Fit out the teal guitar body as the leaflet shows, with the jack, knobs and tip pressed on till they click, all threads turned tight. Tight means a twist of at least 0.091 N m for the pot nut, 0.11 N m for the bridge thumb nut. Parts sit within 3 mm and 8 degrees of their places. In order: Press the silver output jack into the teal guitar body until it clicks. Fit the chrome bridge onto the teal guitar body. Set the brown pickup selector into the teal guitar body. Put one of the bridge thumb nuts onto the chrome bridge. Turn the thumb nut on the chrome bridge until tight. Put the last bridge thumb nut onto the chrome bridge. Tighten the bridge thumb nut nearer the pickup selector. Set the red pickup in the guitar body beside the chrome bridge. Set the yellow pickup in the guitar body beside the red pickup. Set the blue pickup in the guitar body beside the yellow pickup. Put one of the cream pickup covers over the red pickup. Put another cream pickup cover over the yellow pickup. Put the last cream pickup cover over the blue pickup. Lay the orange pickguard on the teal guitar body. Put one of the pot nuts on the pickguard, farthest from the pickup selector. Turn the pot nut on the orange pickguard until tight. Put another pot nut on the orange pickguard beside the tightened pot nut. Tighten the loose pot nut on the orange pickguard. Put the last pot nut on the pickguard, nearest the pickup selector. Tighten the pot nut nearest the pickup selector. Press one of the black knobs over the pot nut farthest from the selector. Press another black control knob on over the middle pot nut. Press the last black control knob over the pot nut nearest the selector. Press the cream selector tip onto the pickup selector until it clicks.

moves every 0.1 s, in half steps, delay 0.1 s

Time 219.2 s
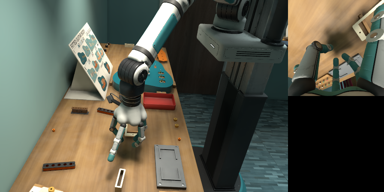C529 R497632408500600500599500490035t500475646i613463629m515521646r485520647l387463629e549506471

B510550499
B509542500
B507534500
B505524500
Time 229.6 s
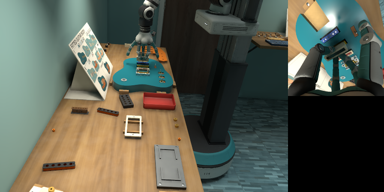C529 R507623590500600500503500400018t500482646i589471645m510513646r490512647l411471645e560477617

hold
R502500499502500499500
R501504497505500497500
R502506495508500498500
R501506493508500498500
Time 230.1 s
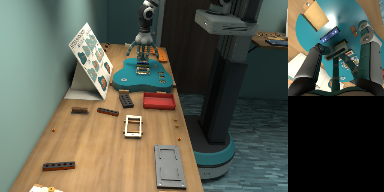C529 R507623590501600502503502400018t500482646i589471645m510513646r490512647l411471645e559478616

R501506493510500497500
R502506495510502497500
R502506495508502498500
R502506495508500498500
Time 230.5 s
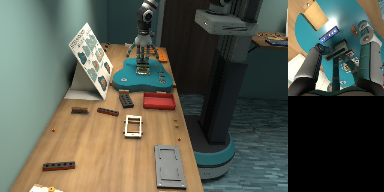C529 R507625588503600509502509400018t500482646i589471645m510513646r490512647l411471645e558481613

R502506495510500497500
R502508492510500497500
R502508492508500498500
R503508496
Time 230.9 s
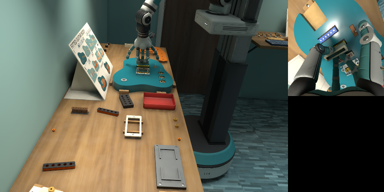C529 R507627586505599516502516401018t500482646i589471645m510513646r490512647l411471645e557485608

R503508501
R501506502500500500500
R501504502
R505502504
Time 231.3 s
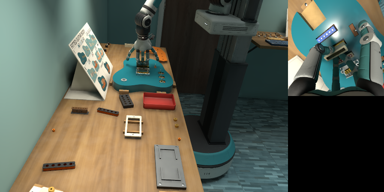C529 R507629586506598518502518402018t500482646i589471645m510513646r490512647l411471645e556486608

R509500509
R508500511496500502500
R507500512489500504500
R506500511481500506500
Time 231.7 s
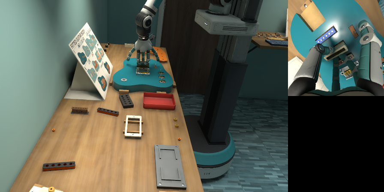C529 R508629587505598517502517401018t500482646i589471645m510513646r490512647l411471645e556486608

R505502509475498509500
R504504507478500510500
R500504504
R498506501
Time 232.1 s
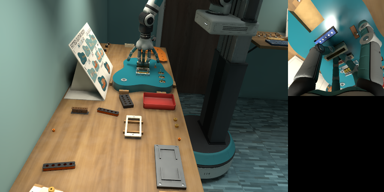C529 R508630588500600502502502400018t500482646i589471645m510513646r490512647l411471645e557482613

R500508500
R501510502
R501510502
R501508502
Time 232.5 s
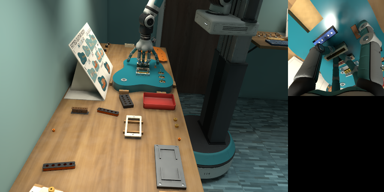C529 R508632588499600501502501400018t500482646i589471645m510513646r490512647l411471645e556483613

hold
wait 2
Rt500508496m500494498r500494498
Rt500502499m500499499r500499499
Rt500499500m500501500r500501500
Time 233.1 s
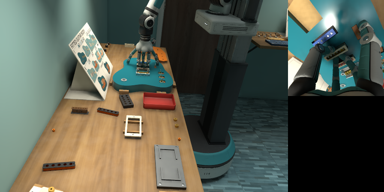C529 R508634588499600501502501400018t500482646i589471645m510513646r490513647l411471645e555484613

Rm501501500
Rt500499500r499500500
Rm501501500r499501500
Rt500497500m503503500r497503500
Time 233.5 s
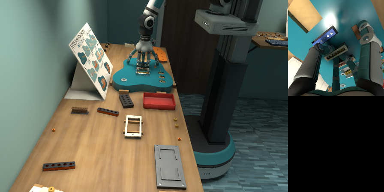C529 R508634588499600501502501400021t500480647i589471645m510514647r490514647l411471645e555484613

Rt500494500i510497495m504505500r495506500l490497495
Rt500495500i513496492m504505500l484495491
Rt500498500i513496492l485495490
Ri513496491l489496492
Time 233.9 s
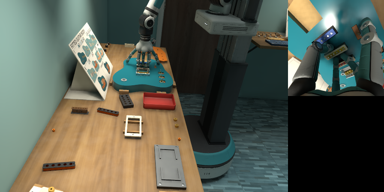C529 R508634588499600501502501400032t500475647i596469642m513518646r486518647l402468641e555484613

Ri511496492r500501500l491497492
R502492504i508497493l493498494
R501474506
R497456520i503499497
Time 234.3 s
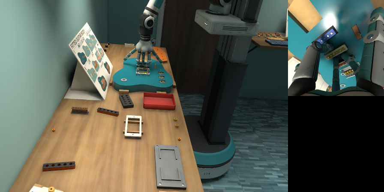C529 R508633588499600501502501400035t500475647i610464632m515520646r485520647l390464631e555484613

R490452556
R483462594
R476478618
R474490628
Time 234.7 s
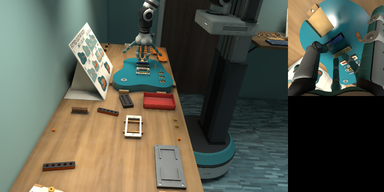C529 R505625598499600500502500400035t500475647i611464631m515520646r485520647l388464630e558477620

R473494629500500500500
R475496630
R475498630
R474500631
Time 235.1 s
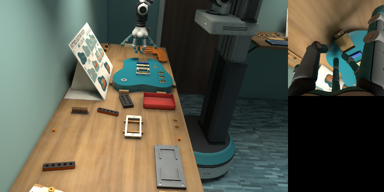C529 R499624629499600500502500400035t500475647i611464631m515520646r485520647l388464630e554476639

R474500631502502499500
R471498630
R473498629
R473498629
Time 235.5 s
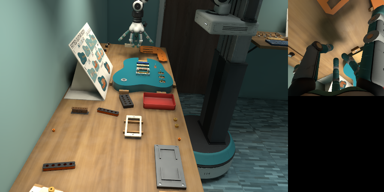C529 R493624653500600500501500400035t500475647i611464631m515520646r485520647l388464630e552478650

R475498630
R474498631
R473500629
R474506624
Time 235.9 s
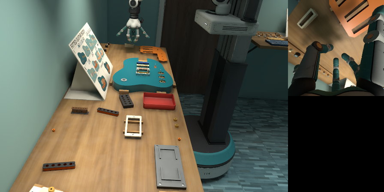C529 R487624680500600500501500400035t500475647i611464631m515520646r485520647l388464630e550483664

R477520613500502500500
R481532595
R490538560
R497534527
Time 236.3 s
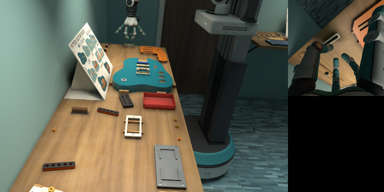C529 R481629706501600499500499400035t500475647i611464631m515520646r485520647l388464630e547495678

R499520507
hold
hold
hold
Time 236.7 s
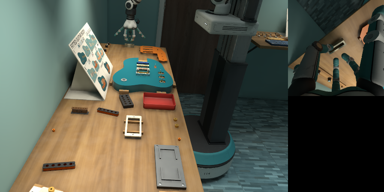C529 R481633708500600499500499400035t500475647i611464631m515520646r485520647l388464630e546497679

hold
hold
R503498496
hold
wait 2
